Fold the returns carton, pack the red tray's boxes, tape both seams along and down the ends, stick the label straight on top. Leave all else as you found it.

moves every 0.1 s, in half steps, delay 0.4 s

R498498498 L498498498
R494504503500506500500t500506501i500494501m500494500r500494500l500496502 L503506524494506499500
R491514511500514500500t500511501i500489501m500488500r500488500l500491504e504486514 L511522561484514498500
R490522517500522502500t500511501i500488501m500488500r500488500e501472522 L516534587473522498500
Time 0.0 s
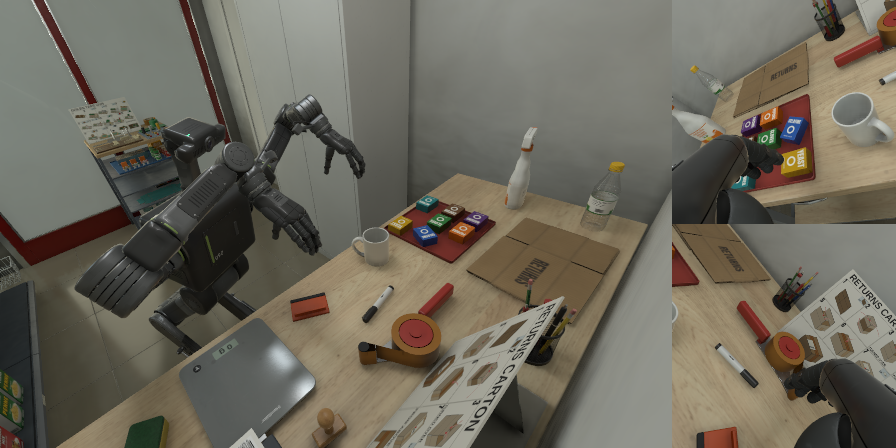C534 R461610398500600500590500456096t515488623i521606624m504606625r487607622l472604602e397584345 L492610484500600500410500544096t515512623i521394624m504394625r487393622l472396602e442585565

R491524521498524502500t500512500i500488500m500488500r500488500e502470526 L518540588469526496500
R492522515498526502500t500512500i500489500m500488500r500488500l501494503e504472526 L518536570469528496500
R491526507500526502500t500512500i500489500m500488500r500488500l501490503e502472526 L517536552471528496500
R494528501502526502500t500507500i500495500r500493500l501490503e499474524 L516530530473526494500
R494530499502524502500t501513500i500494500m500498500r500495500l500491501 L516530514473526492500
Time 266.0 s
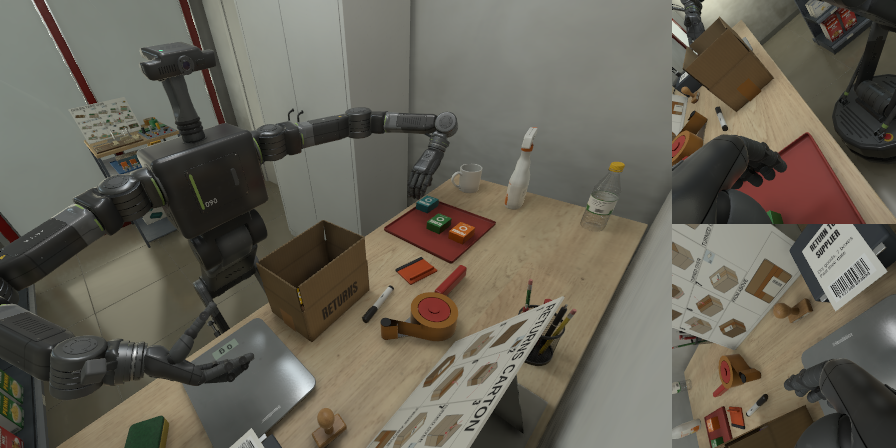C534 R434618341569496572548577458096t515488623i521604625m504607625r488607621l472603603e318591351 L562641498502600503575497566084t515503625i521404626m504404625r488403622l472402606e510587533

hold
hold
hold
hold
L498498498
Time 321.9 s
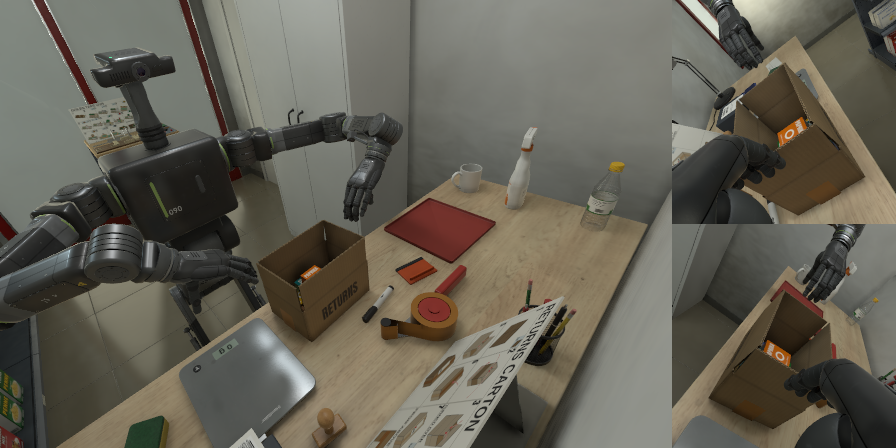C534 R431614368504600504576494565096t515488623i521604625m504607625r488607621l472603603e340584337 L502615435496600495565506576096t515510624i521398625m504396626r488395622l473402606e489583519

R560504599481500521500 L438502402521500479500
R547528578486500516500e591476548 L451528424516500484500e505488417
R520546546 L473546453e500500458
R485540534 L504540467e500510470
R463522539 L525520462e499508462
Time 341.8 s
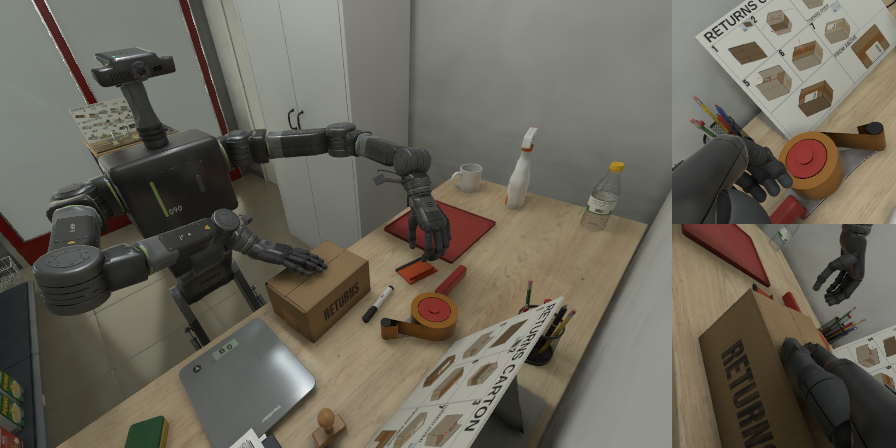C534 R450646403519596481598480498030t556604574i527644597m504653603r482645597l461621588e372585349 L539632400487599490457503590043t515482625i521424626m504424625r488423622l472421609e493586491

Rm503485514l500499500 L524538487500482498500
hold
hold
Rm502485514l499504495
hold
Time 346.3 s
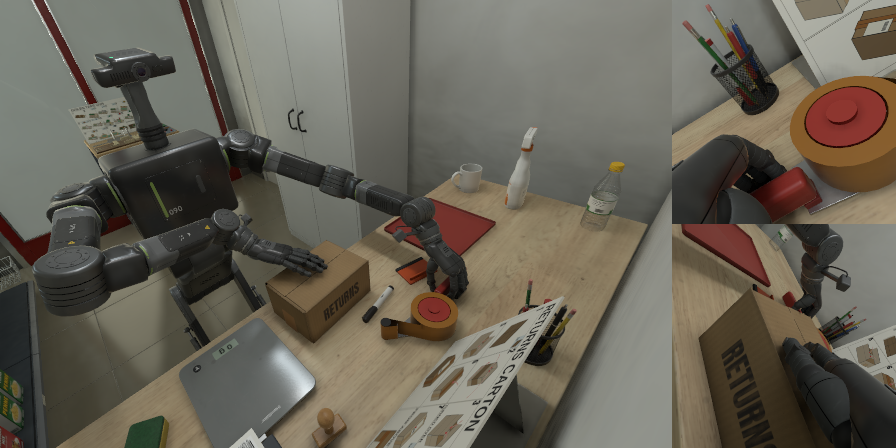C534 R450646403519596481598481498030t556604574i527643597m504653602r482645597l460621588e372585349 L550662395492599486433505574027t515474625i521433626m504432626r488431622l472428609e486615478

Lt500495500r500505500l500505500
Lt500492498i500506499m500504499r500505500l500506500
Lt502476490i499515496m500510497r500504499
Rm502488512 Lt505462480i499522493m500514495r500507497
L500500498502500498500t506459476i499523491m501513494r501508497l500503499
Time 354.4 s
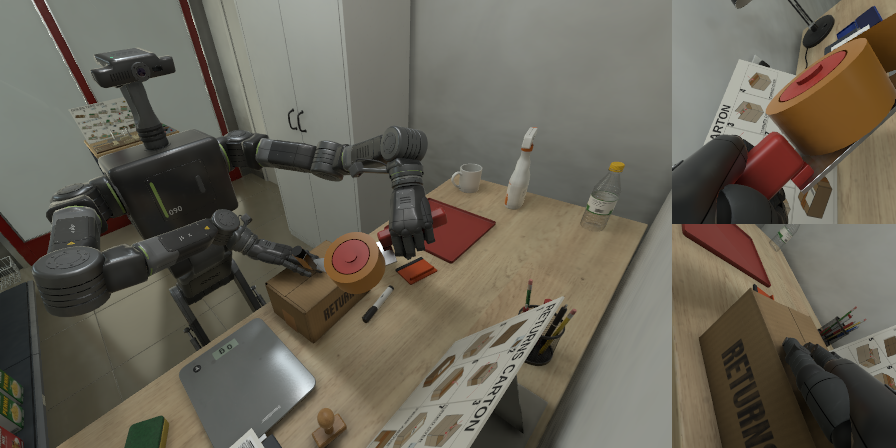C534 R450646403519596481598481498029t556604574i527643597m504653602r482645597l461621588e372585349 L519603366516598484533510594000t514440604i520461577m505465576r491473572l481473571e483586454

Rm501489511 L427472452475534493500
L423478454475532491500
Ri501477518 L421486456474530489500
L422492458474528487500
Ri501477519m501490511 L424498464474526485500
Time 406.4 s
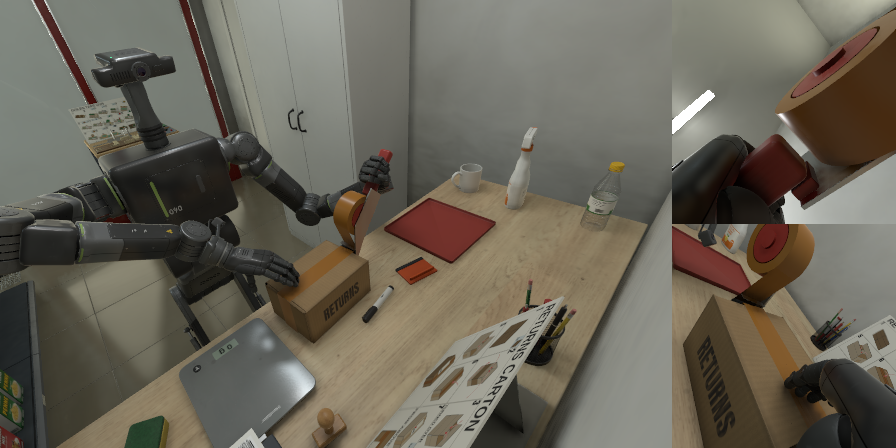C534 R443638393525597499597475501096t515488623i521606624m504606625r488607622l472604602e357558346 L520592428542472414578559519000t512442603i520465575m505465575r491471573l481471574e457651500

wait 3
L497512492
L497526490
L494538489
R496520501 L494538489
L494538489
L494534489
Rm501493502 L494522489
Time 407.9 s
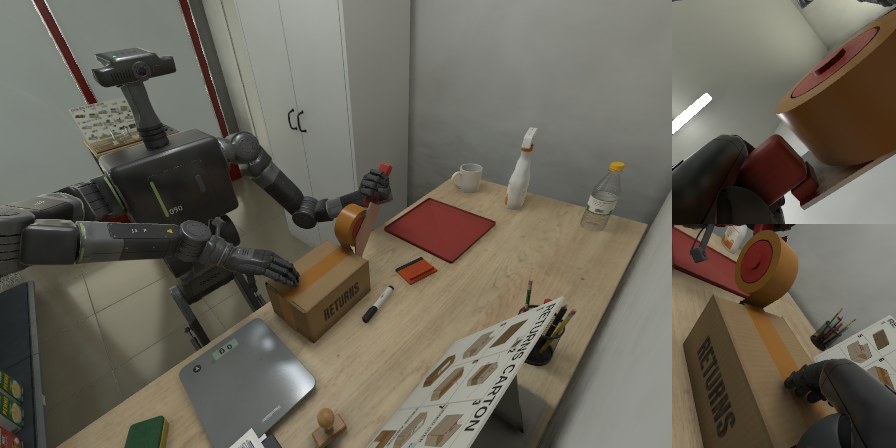C534 R443638393525597499597475501096t515488623i521606624m504606625r488607622l472604602e356558346 L520602427542473413578559519000t512442603i520465575m505465575r491471573l481471574e454654498

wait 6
Rm502493502 L520504513e498502500
L544502538e515490508
L569480559e536474513
L580456564e552460513
Rm500492502 L581434557e564448513
L571430547e564446511
L544448526
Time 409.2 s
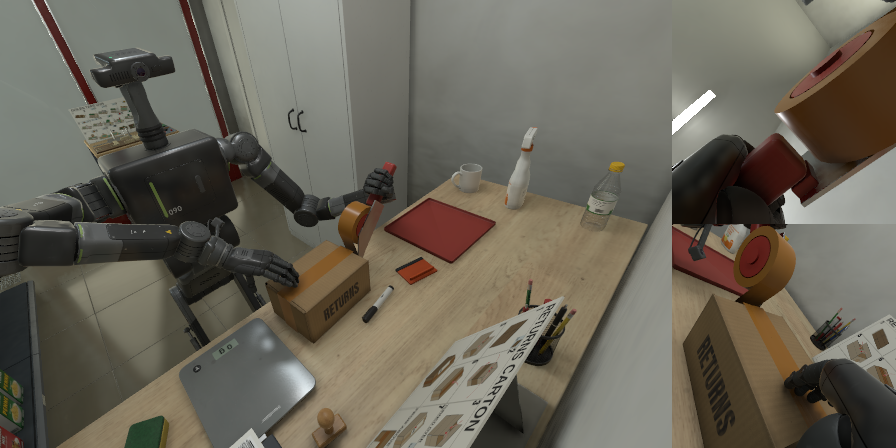C534 R443638392526597499597474501096t515488623i521606624m505607625r488607622l472604602e357558346 L526602433543471414577561518000t512442603i520464575m505465575r491471572l481471574e457651500

hold
L502494498
hold
hold
hold
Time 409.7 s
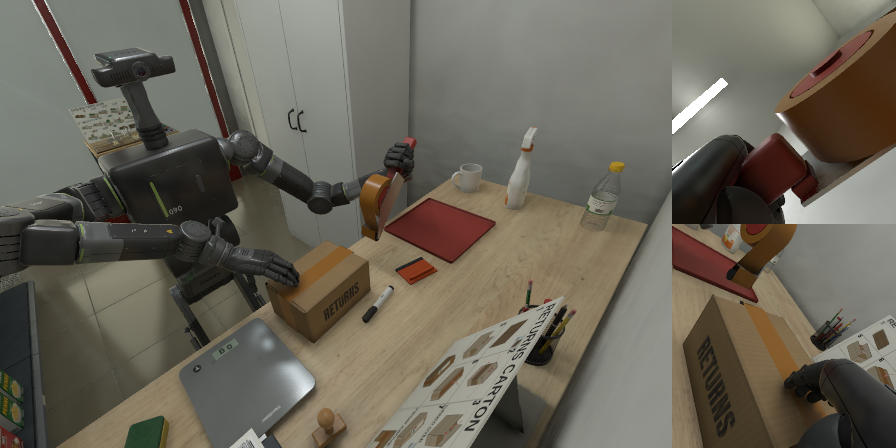C534 R443638393526597499597474501096t515488623i521606624m504606625r488607622l472604602e357558346 L540590443543471415576562518000t512442603i520464575m505465575r491471572l481471574e469642502

hold
L503502495
L503502494
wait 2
L500498498
hold
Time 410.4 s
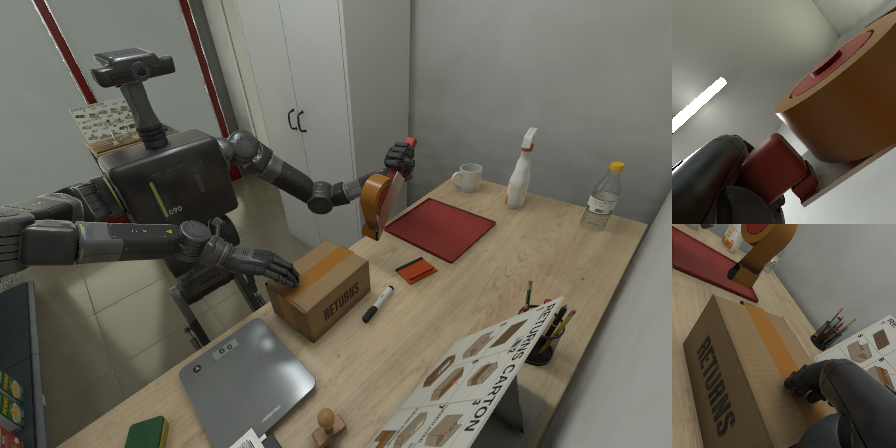C534 R443638393525597499597475501096t515488623i521606624m504606625r488607622l472604602e357558346 L540591443544471415576562518000t512442603i520464575m505465575r491471572l481471574e469642502

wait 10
Rm501493503
hold
hold
hold
hold
hold
hold
hold
hold
hold
Rm501492502
hold
hold
hold
hold
hold
hold
hold
Rm501493502
hold
hold
R500502502 L503476479512496512500
R504484501 L507454461523494521500
R502460500 L509440450530490528500
R491442495501500504500e483430525 L509444450530490530500
R466446476496502488500m499504499e445472494 L509452450530488530500
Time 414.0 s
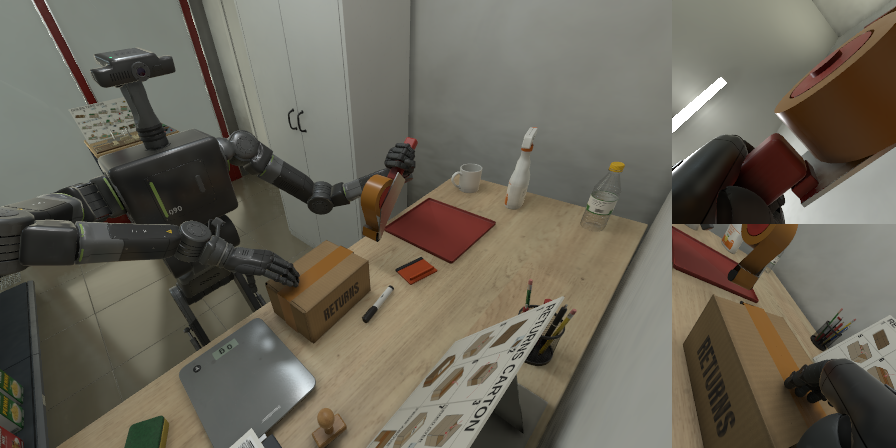C534 R443638393525597500597475501096t515488623i521606624m504606625r488607622l472604602e357558346 L540590442545473415575563520000t512442603i520464575m505465575r491471572l481471574e469641502

R448464457492506473500m499506498 L511458450530488528500
R441480436491512463500m499506498 L515470445532488528500e540430539
R445486423493516461500 L516478443532488528500e541420535
R452494414495518462500 L521490445530486528500e538418527
R459500409495520464500 L525498448528484528500e536420513
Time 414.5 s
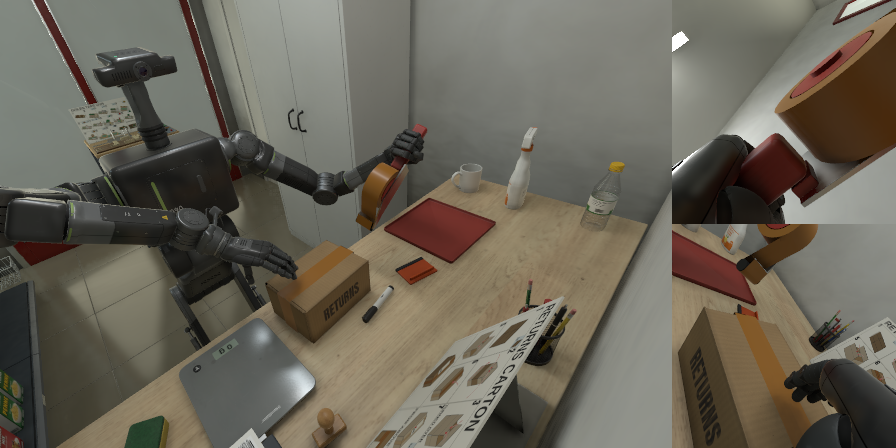C534 R440629389529596498596471500096t515488623i521606624m504603626r488607622l472604602e348551346 L544581430554505416558570542000t512442603i520464575m505465575r491471572l481471574e476632511

R466506400495522464500 L527508450528482528500e533424502
R469512391495524466500 L527516448530482528500e530432486
R468518387494524469500 L525526444528480528500e528442472
R468522385494524469500 L524536442528480528500e524454458
R470526387494524471500 L524550440526478529500e519468449
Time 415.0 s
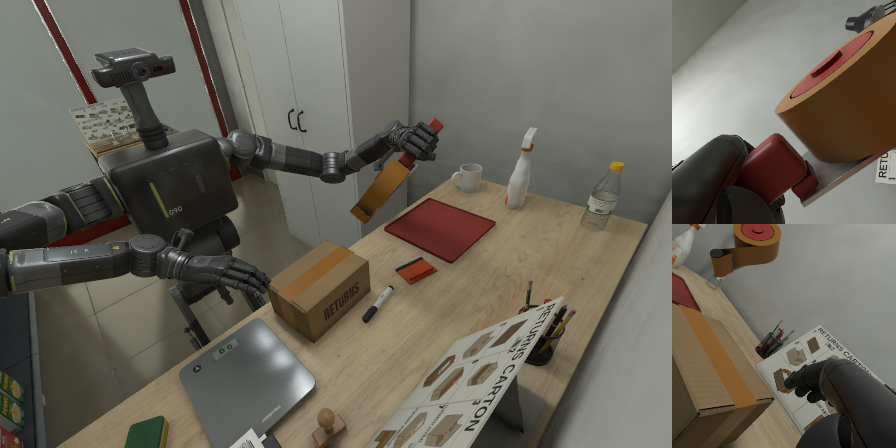C534 R431627371553584488584446491096t515488623i521606624m504606625r488607622l472604602e321573338 L549580418558534426540567562000t512442603i520464575m505465575r491471572l481471574e485614515

R472528389494524471500 L522560440526476529500
R471532391492522471500 L516574437522472527500
R469534391490522471500e487546510 L512584438520470526500
R463536394490520471500e495536507 L504594441515470524500
R464534404490518471500e506532503 L496598444511470523500
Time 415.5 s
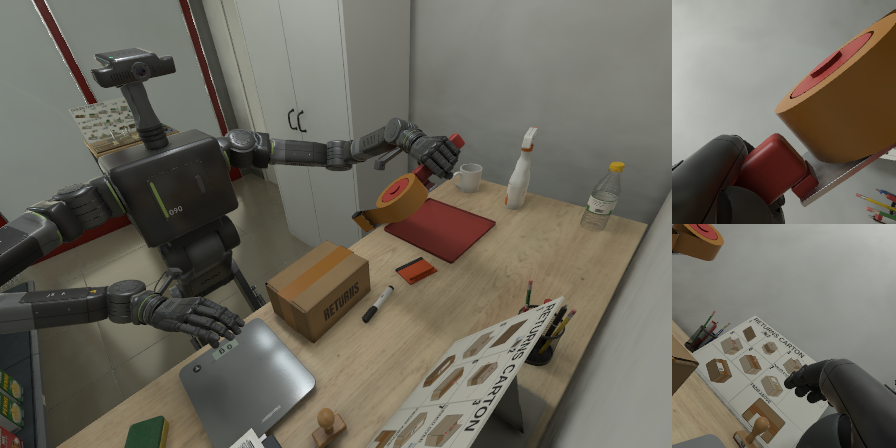C534 R425631344568568473565427479096t515488623i521606624m504606625r488607622l472604602e305590340 L556591405558561446516557581000t512442603i520464575m505465575r491471572l481471574e490604505

R473524437e506526503 L489604449507470523500
R488508473497504490500 L481604452503470520500
L474604457499470518500
L466604462494470517500
L461604465490470517500
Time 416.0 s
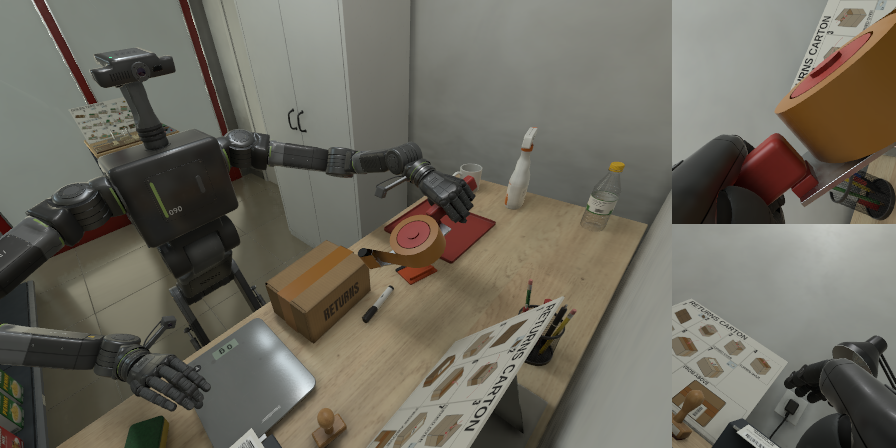C534 R418639318576549456542413476096t515488623i521606624m504606625r488607622l472604602e303599342 L558614391555578469486545588000t512442603i520464575m505465575r491471572l481471574e490608490

L457604470488474516500
L467598480491482509500
L483588492
L496568501
L498548502
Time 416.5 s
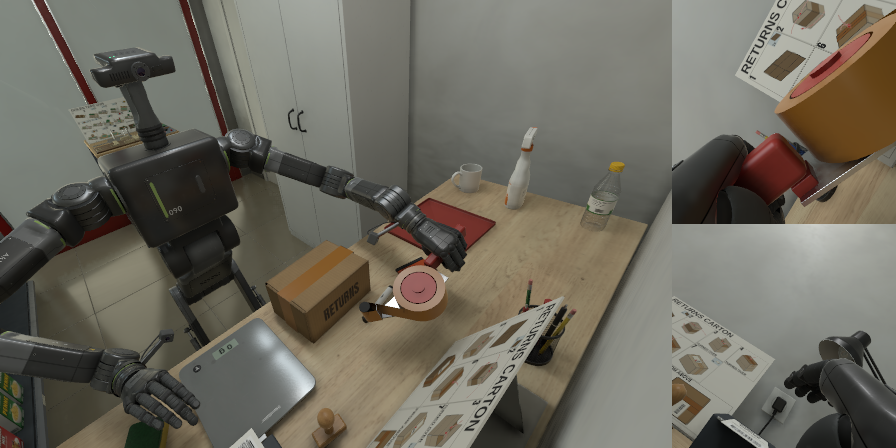C534 R417639316577547456540412476096t515488623i521606624m504606625r488607622l472604602e303599342 L551640382550584480460543581000t512442603i520464575m505465575r491471572l481471574e482623480

L498522502
L496504501496500503500
R498498502 L498498502
L498498502
hold
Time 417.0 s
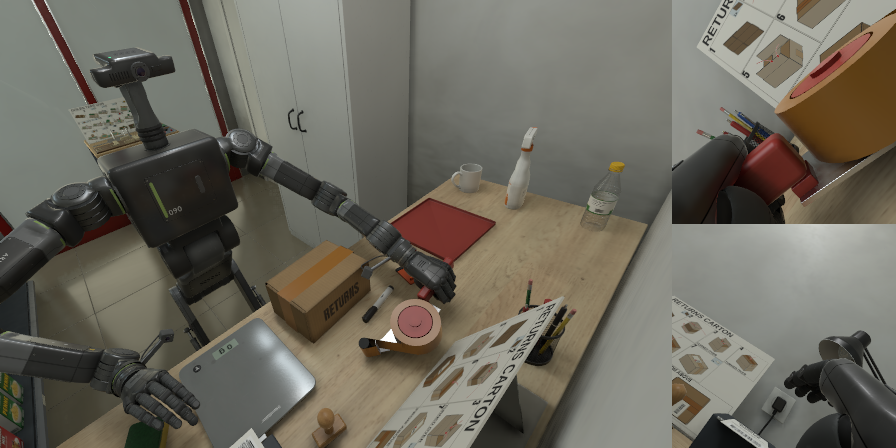C534 R417639316576547456540412476096t515488623i521606624m504606625r488607622l472604602e303599342 L548658380549585481455544578000t512442603i520464575m505465575r491471572l481471574e478630478

hold
hold
L499494506
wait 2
L496494503
hold
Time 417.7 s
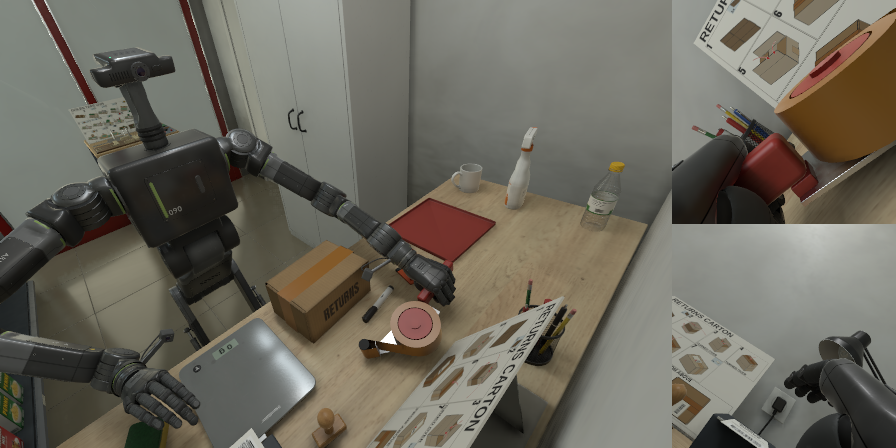C534 R417639316576547456540412476096t515488623i521606624m504606625r488607622l472604602e303599342 L548658380549585480454544577000t512442603i520464575m505465575r491471572l481471574e477630478

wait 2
Lt499488491i500502505m500500508r500500508l501498507
Lt485526512i500501506m500495512r499496512l499494511
Lt487529510i501495511m500495513r499495512l498494511
Lt486532507i501495511m500495512r498494512l497493510
Lt496534507i501493512m500493512r499492512l498491510
Lt500523507i500492511m500492512r499492512l499490509
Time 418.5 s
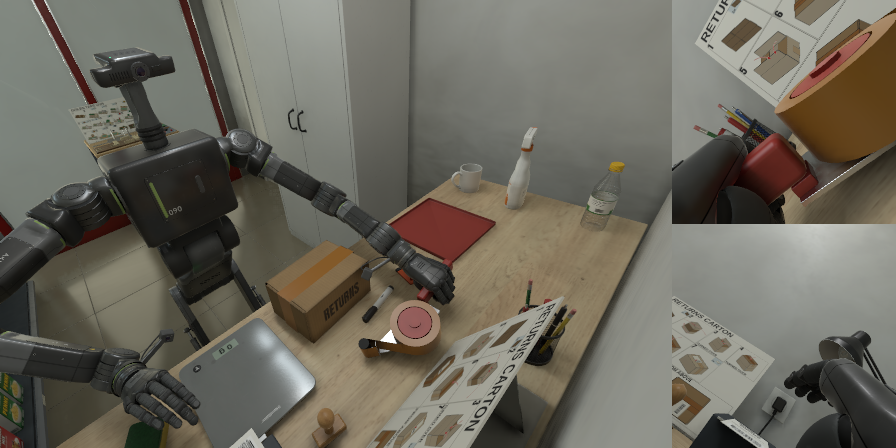C534 R417639316576547456540412476096t515488623i521606624m504606625r488607622l472604602e303599342 L548658381549585480454544577000t511443605i520465576m505465576r491471576l481471577e477630479

L500500502500500498500t502512504i500491510m500491511r500490511l498489508
L498498502t501503502i499490510m500489511r500489510l494491507
L498498502t498497500i500489509m500488510r499488510l494488507
L498498500i499488508m500488509r499487509l495487506
Li500491506m500486508r499486508l496489504
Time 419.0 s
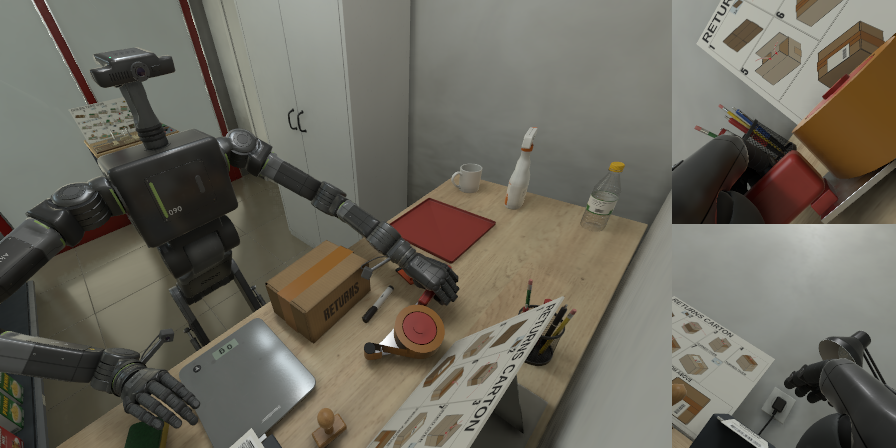C534 R417639316576547456540412476096t515488623i521606624m504606625r488607622l472604602e303599342 L548658381549585480454545577020t499491620i521456595m505455598r489460596l477457594e478630479

Li500495505m500487507r500485507l498492503
Li501498504m500490506r500485506l500494503
Li500498504m500494505r500489505l501494502
Li500498504m500496504r500492504l501494502
Li500498504m499496504r500494503l501493502
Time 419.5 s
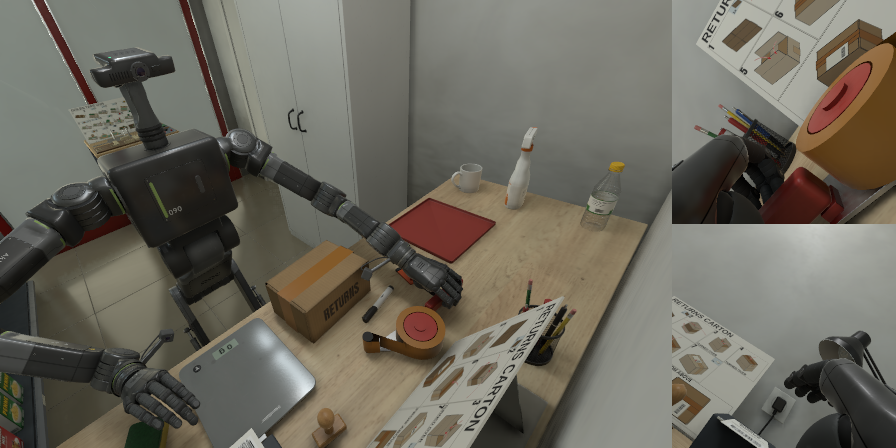C534 R417639316576547456540412476096t515488623i521606624m504606625r488607622l472604602e303599342 L548658381549585480455545577036t497489620i520440608m505436613r488440611l469439604e477630479

Li500497504m499496504r499495503l502494501
Li500496504m500496504r499495503l502494501
Li500496504m500495504l501495501
Li500496503r500498501l500496501
Li500495503l500496501
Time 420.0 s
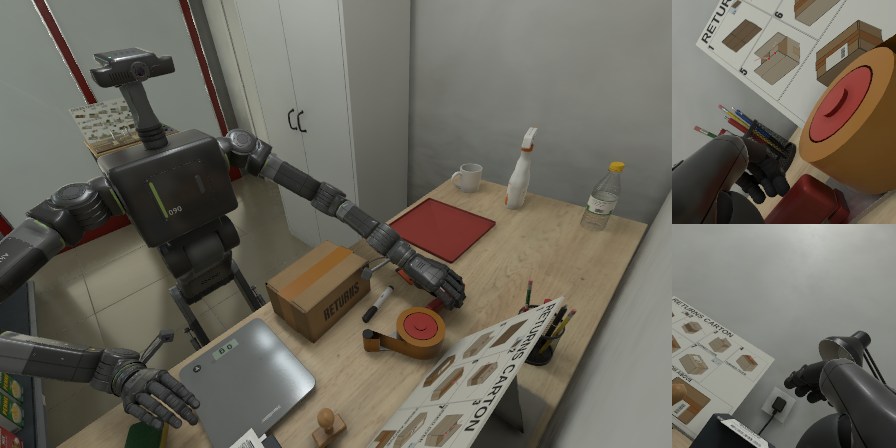C534 R417639316576547456540412476096t515488623i521606624m504606625r488607622l472604602e304599342 L548658380549585480455545577042t497488620i521436615m504425621r488424619l470429608e477630479

Li500495503l499495500
Li500495503
Li500495502
Li500495502l500499500
Li500495502
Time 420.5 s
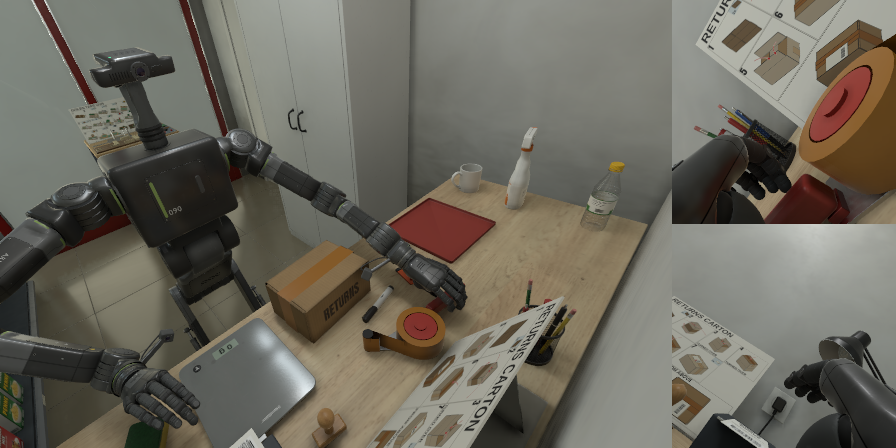C534 R417639316576547456540412476096t515488623i521606624m504606625r488607622l472604602e304599342 L548658380549585480455545577049t497488620i521429621m504420625r487420621l471421609e477630479

hold
Li500498501
hold
hold
hold
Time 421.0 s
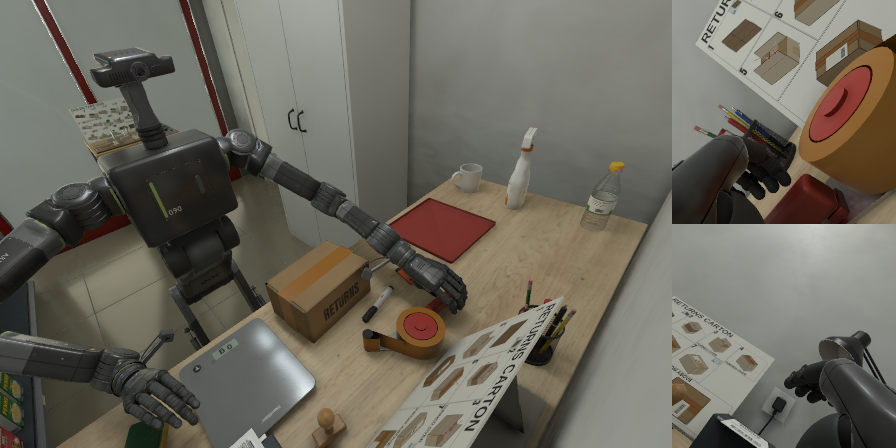C534 R417639316576547456540412476096t515488623i521606624m504606625r488607622l472604602e304599342 L548658381549585480455545577054t497488620i521420626m504420625r487419621l470418609e477630479

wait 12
R504500499t500504501i500497501m500498500r500499500 Lt505501502i500498500m500497500r500497500l502497500
R508504497t500513502i500488502m500493501r500493500l500496502 L500492502t518507504i500492500m500492500r500491500l503494501
R512506496t500518501i500483501m500487500r500488500l500492504 L500468502t517512504i500487500m500487500r500486500l502491499
R512504496t500515501m500488500r500489500 L500440502t512512502i500487500m500487500r500487500l501492498
R510504497t500512500i500489500m500489500r500489500 L498416502l500492497
R509504495t500512500i500489500m500488500r500489500l500495503 L495410507502502502500l499493497
R509504495t500513500i500487500m500488500r500489500l500490503 L477418523509512505500l499495498
R512504496t500512500i500488500m500488500r500489500l501485503 L458434544515526508500
R510504497t500509500i500495500m500488500r500488500l500491501 L443448558519534509500
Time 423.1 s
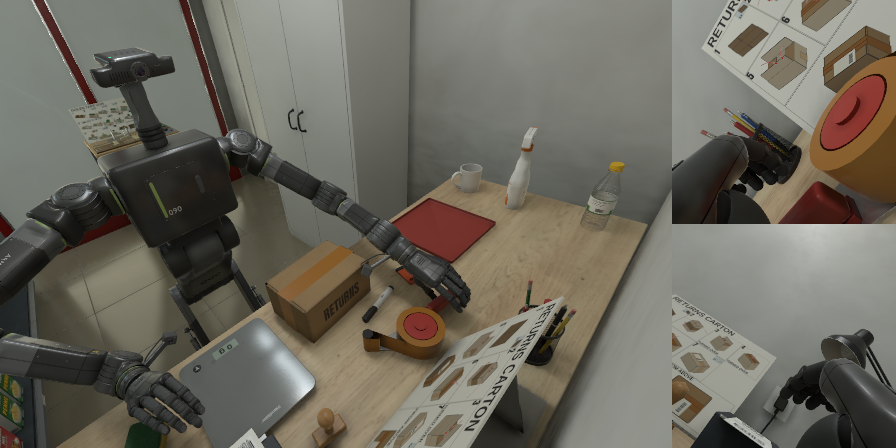C534 R420641315577547456540412476071t515506624i521589625m504593625r488595622l472597606e306600341 L548651380549585480455545577080t515501624i521406626m504406626r487405622l473410609e479627479

R510504497t500501500i500495500m500490500r500488500l500493499 L440452561522538511500
R510504497t500502500m500495500r500494500l500492499 L438456559522538511500
R511506494t500502499m500500499r500496500l500491500 L438458559522538511500
R511506494t501515497i499492499m500497499l500494500 L438462559522538511500
R509506495t500499500i500499500m500499500l500498500 L440464559522538513500
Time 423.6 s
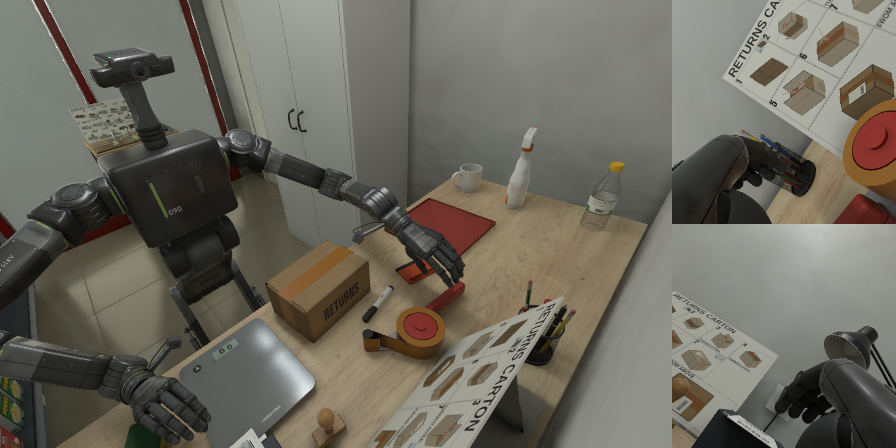C534 R422642314577547456540412476037t515522625i521573625m504575625r488577622l473582610e309601341 L540635388543588481466535587084t515503624i521404626m504404625r487403622l472403606e486618491

R509506495t500507499i500495499m500496500 L440468559522538513500
R509504495t499494501i500503500m500500501 L438470559522538511500
R509504495 L438476559522538511500
R509504495 L438476559522538511500
R510506497 L439480557522538513500
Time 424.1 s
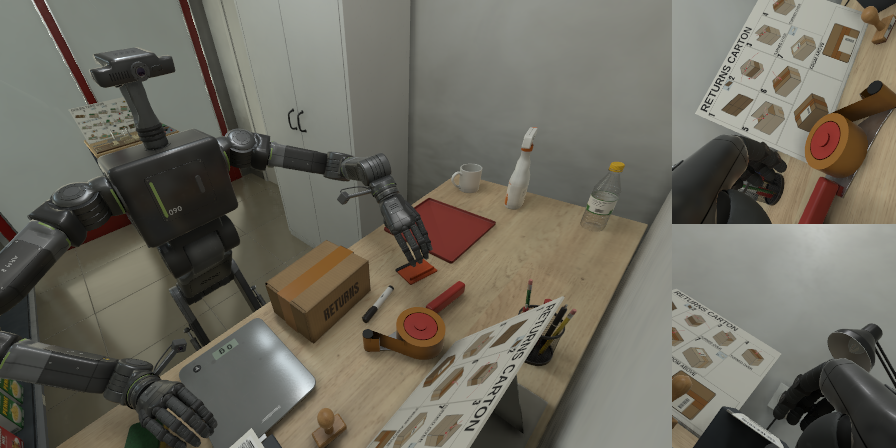C534 R425644312576547456540412476026t516528623i521567625m504570625r488571622l473573609e312603341 L525626402530595486493516598084t515503624i521404626m504404625r487403622l472403606e489609503

R509504495 L439482557522538513500
R509504495e516502498 L437486557522538513500
R513504492e518500498 L437486557522536511500
R524502487e530502496 L437488557522536511500
R537500479e540504496 L437492557524536511500e501484510
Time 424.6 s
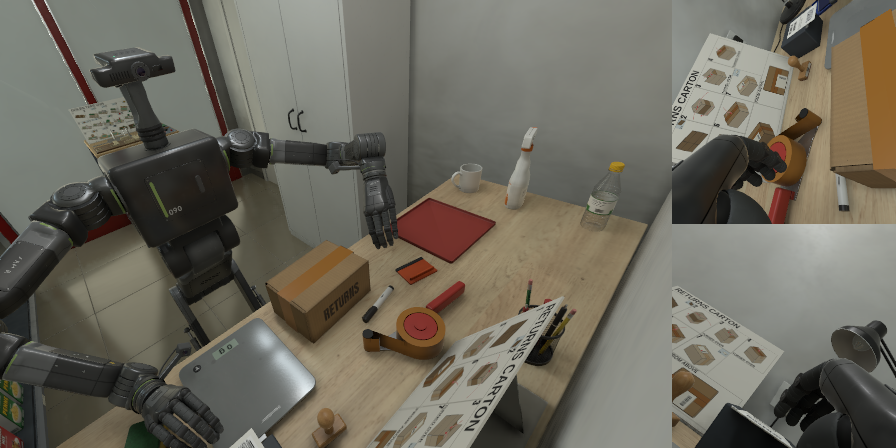C534 R428646311576547456540412476031t515524624i521569625m504570626r488571622l473573609e315604340 L511621416519598496523500597084t515503624i521404626m504404625r487403622l472403606e489604508

R539498476 L437494557524536511500
R532496481 L441496555522534511500
R515498492 L459498536513524508500
hold
L494498503502502502500
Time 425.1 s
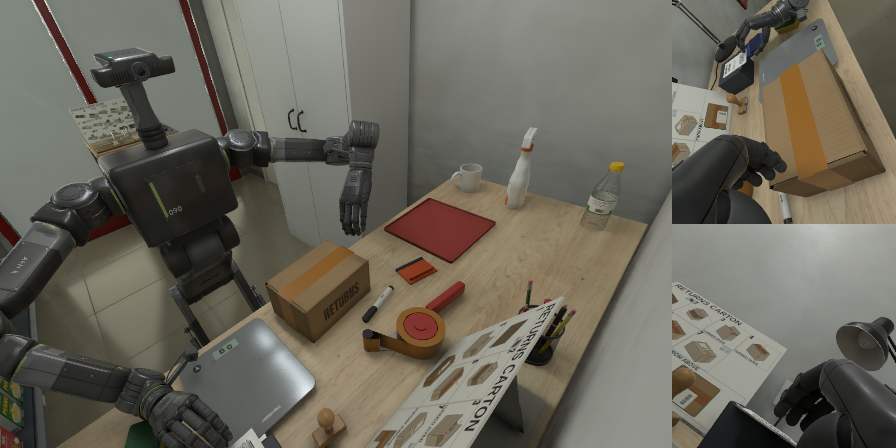C534 R434647307577547456540412476031t515524624i521569625m504570626r488571622l473573609e322605340 L496619430511599509551487585084t515503624i521404626m504404625r487403622l472403606e490601512

R498498500 L498498500
hold
Rt500504501i500497501m500494500r500494500l500495500
hold
Rt500505500i500496500m500494499r500494500l500495500
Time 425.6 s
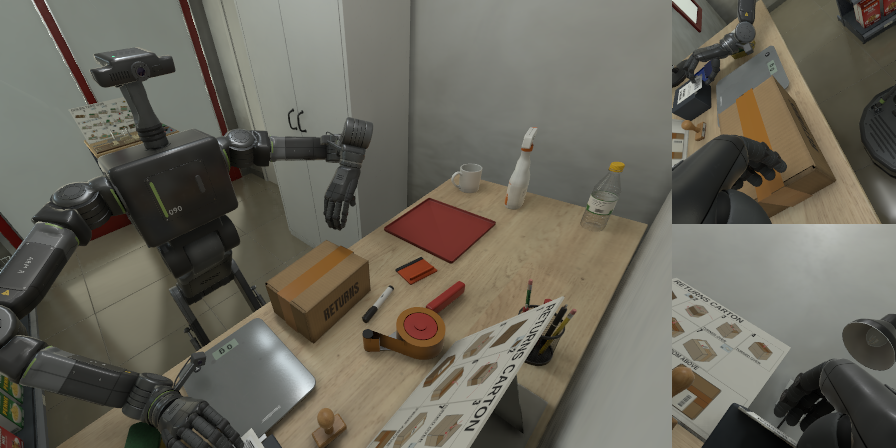C534 R437647305576547456540412476031t515524624i521569625m504570626r488571622l473573609e324605340 L489619436509598516563483576084t515503624i521404626m504404625r487403622l472403606e489600512

Rt500506500i500493500m500494500r500494500l500495500
Rt500506500m500495500r500494500l500495500
Ri500494500m500495500r500494499l500494500
Rt500505500i500493500m500494500r500494499l500494500
Rt500506500i500493500m500495500r500494500l500494500
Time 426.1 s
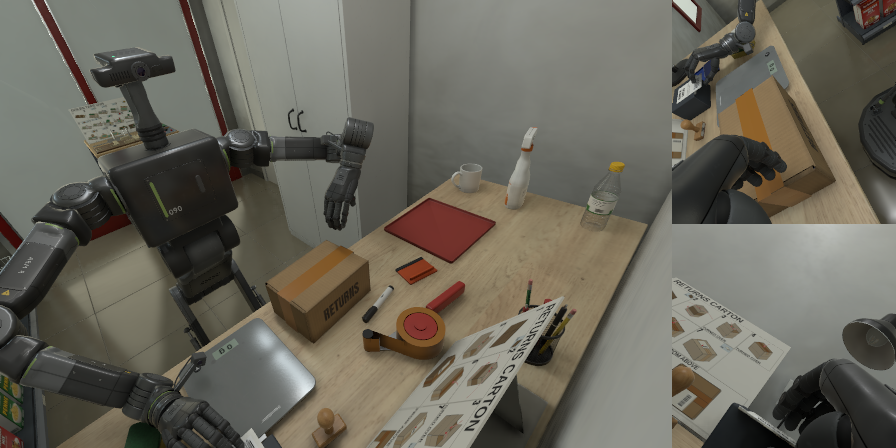C534 R437647305576547456540412476022t515528625i521566626m504564625r488564622l472567609e324605340 L489619436508598516563483576084t515503624i521404626m504404625r487403622l472403606e489600512

Rt500506500i500493500m500495500l500494500
Rt500506499m500500499r500495500l500494500
R498492502t500503499i500496499m500498499r500496500l500495500
R496482503t501508497i500494497m500497498r500494500l501494500
R491466505t501508497i500494497r500498499
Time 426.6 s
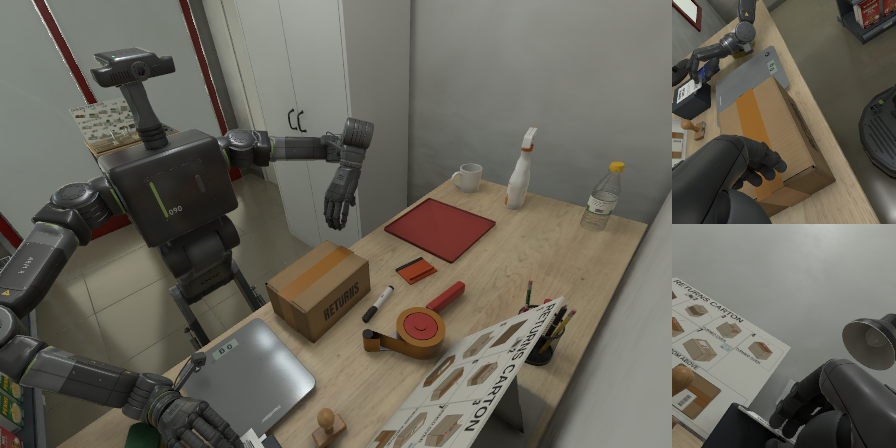C534 R437647305576547456540412476004t515537625i521556626m504556626r488555622l472558609e324605340 L489619436508598516563483576084t515503624i521404626m504404625r487403622l472403606e489600512

R485450508t501509497i499493497m500497499r500497499
R476432513t501509497r500497499
R468416517t501509497m500497499r500499500e453454496
R480412531499496504500t501510497i500494498m501496499r500498499
R505414554497488510500t502511496i500493497
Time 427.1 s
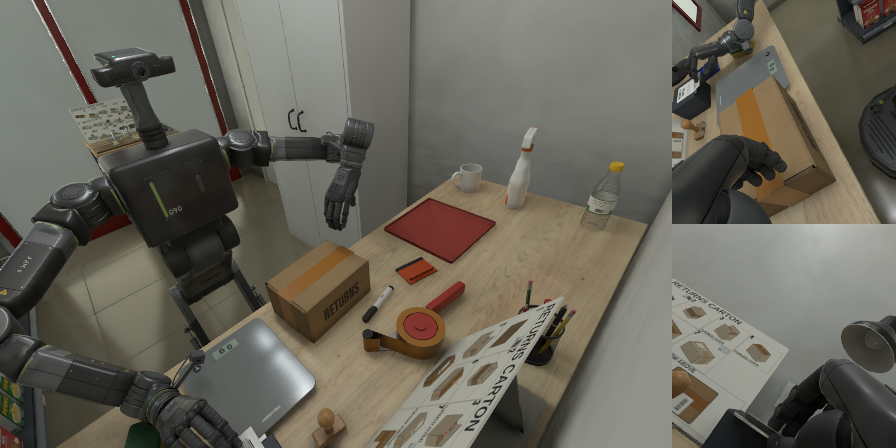C534 R437643306576547456540412476000t515541624i521553625m504553624r487550622l473550610e322603339 L490619436508598516563483576084t515503624i521404626m504404625r487403622l472403606e489600512

R531420575498480516500t502512495i500492497m501496498
R540424583500474516500e501444494
R541432589504470514500t502514495i499491497m500495497e511446494
R539438593506466511500e518450496
R538444596507464509500
